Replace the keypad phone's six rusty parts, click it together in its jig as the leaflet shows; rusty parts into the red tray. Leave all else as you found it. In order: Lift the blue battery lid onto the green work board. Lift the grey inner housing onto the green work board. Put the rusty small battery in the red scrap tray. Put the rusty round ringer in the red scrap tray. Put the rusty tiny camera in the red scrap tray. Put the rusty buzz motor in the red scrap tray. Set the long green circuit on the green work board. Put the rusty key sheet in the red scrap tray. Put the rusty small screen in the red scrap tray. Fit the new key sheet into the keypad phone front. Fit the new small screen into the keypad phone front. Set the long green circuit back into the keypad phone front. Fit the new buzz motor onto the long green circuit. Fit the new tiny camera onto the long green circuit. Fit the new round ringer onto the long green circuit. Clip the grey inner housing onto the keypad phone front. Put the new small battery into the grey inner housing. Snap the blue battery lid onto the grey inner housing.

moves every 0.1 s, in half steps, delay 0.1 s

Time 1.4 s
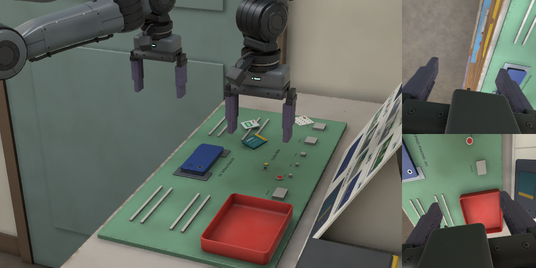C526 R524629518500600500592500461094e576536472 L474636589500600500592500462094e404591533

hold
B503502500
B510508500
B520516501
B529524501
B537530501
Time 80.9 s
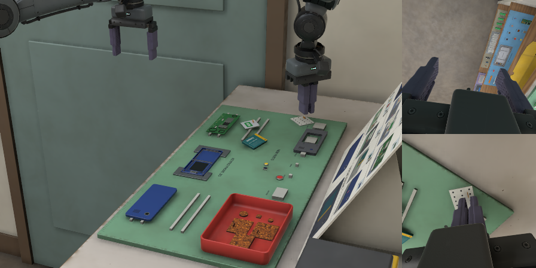C526 R560657606501600502593498537006e551548543 L454636654500600500593500463094e385591596

R497516501499498502500
R500512500
R501510498
R500508500
R502506501
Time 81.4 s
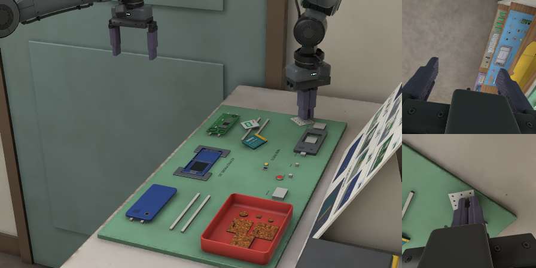C526 R560661606500600500592500539006e550550546 L454636654500600500593500463094e385591596

hold
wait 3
R500500500500500500497
hold
hold
hold
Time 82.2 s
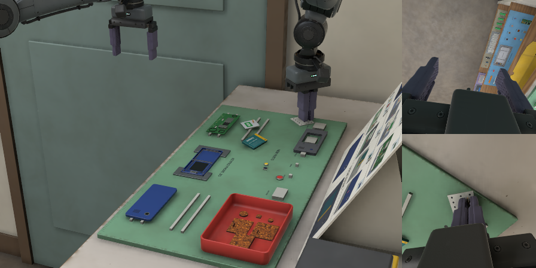C526 R560662606500600500592500538006e550551546 L454636654500600500593500463094e385591596

hold
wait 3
R500498500
R500496500
R500490500
R498480499
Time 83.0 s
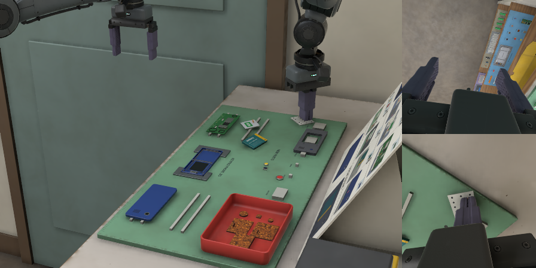C526 R560661606500600500592500538000e550551546 L454636654500600500593500463094e385591596

R490474490500488500500
R473472479500470500500
R452480464499446502500
R430492450499424502500
R417500438500410500500
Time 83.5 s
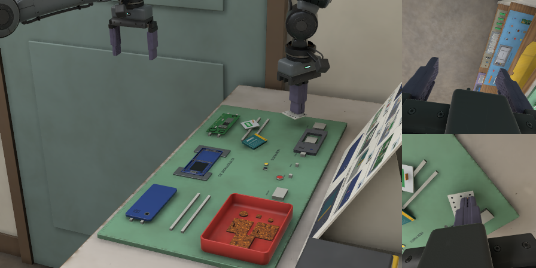C526 R552655601500600500576500565000e553546540 L454636654500600500593500463094e385591596

R412502434500404500500
R413500436500404500500e509482470
R412500437500404500500e507484476
R412500437499404502500
R412500434499404502500
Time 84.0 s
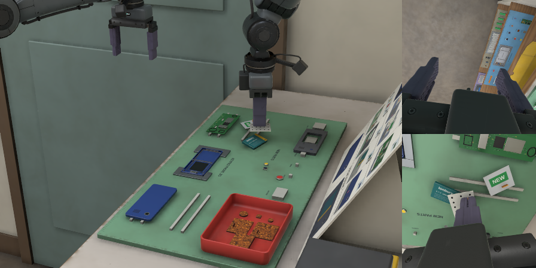C526 R528655583501600500495500600000e555542530 L454636654500600500593500463094e385591596

R413500436500404500500
R413502436500404500500
R417502441499410502500
R427502447501420503500
R447506461502440501500
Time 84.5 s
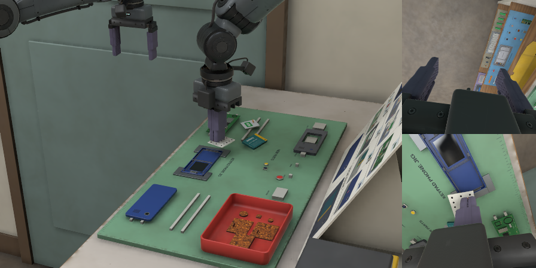C526 R504655566500600500419500559000e555543526 L454636654500600500593500463094e385591596

R470516477500466500500
R487522494500486500500
R498518499
R501512498
hold
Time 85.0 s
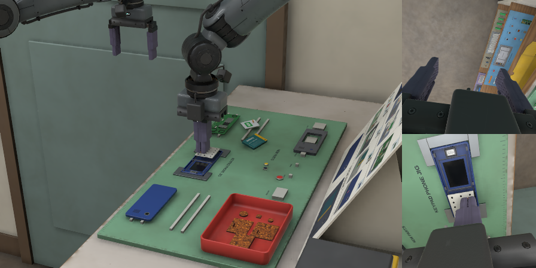C526 R498659561500600500408500538000e553547526 L454636654500600500593500463094e385591596

hold
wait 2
R500502500
R500506500
R500506500
R500504500
